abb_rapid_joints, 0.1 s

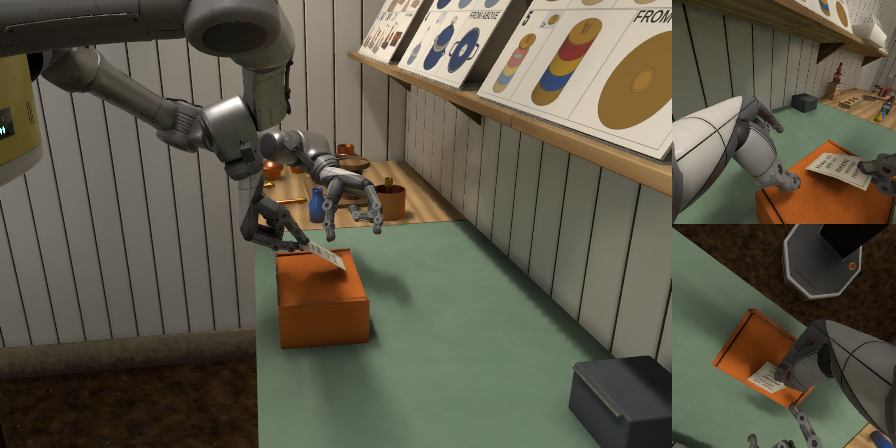R joints 96 23 -102 99 -109 62 101, 549 36 935, 83 3 -56, -55 -2 -83, 0, tips 18 46 134, 18 56 135, 7 48 68, -11 47 60. L joints 33 47 -45 105 70 -29 33, 650 97 929, -8 -70 -71, -91 34 -22, 50, tips 11 -6 134, 16 -96 135, 7 -47 80, -11 -43 72. Torso joints 779. Base. Camera 532 -886 1304, 8 94 -35, 100 -9 -1
T_ROB_R: MoveAbsJ [96.1,22.5,-102.4,98.6,-108.6,62.3,101.4], vmax, fine, tool0;
T_ROB_R: g_MoveTo 0.0;
T_ROB_R: Set_thumb [17.9,46.5,133.6];
T_ROB_R: Set_index [18.3,56.3,134.7];
T_ROB_R: Set_middle [7.2,48.2,68.3];
T_ROB_R: Set_ring [-10.9,46.9,60.3];
T_ROB_L: MoveAbsJ [33.5,47.2,-45.4,104.6,69.9,-29.0,32.6], vmax, fine, tool0;
T_ROB_L: g_MoveTo 49.8;
T_ROB_L: Set_thumb [11.2,-5.6,134.1];
T_ROB_L: Set_index [15.8,-96.2,135.5];
T_ROB_L: Set_middle [7.0,-46.8,79.9];
T_ROB_L: Set_ring [-10.8,-43.4,71.5];
Set_torso [778.8];
Set_base [0.0,0.0,0.0];

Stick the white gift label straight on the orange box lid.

T_ROB_R: MoveAbsJ [95.9,22.4,-102.2,98.5,-108.4,62.1,101.1], vmax, fine, tool0;
T_ROB_R: g_MoveTo 0.3;
T_ROB_R: Set_thumb [20.9,79.4,115.6];
T_ROB_R: Set_index [24.1,25.6,117.4];
T_ROB_R: Set_middle [7.2,48.2,68.1];
T_ROB_L: MoveAbsJ [33.4,46.8,-45.3,104.6,68.8,-29.1,33.2], vmax, fine, tool0;
T_ROB_L: g_MoveTo 49.9;
T_ROB_L: Set_thumb [11.5,-5.4,134.1];
T_ROB_L: Set_index [16.4,-96.8,135.6];
T_ROB_L: Set_middle [7.0,-46.8,80.0];
Set_base [-0.2,-0.1,0.0];
